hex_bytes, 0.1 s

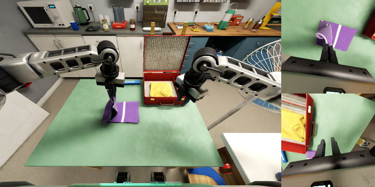R 190 354 260, 0 100 0, 46 0 -89, 20. L -137 351 308, -14 99 0, 99 14 0, 4. Base. Head 0 49. Camera 527, 0 75 66, 100 0 0

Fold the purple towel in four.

800800800800800820D1B8088B98408417FF800F9E800800800800800
